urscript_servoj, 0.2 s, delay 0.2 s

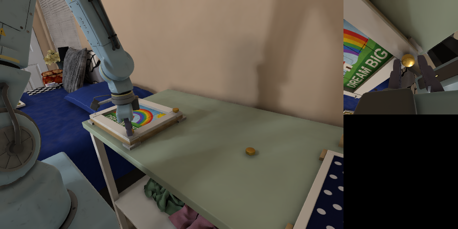R joints -33 26 -13 139 17 18 28, 368 122 57, 0 0 -100, -54 -84 0, 31. Torso joints 472. Base. Camera 106 -381 341, 60 67 -42, 71 -70 -10
servoj([-0.5677, 0.4588, -0.2272, 2.4326, 0.2948, 0.3221, 0.4940])
rq_move(145)
set_torso([0.472])
set_base([0.000, 0.000, 0.0000])

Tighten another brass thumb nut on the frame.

servoj([-0.4061, 0.4383, -0.0146, 2.4641, -0.0390, 0.2772, -0.0268])
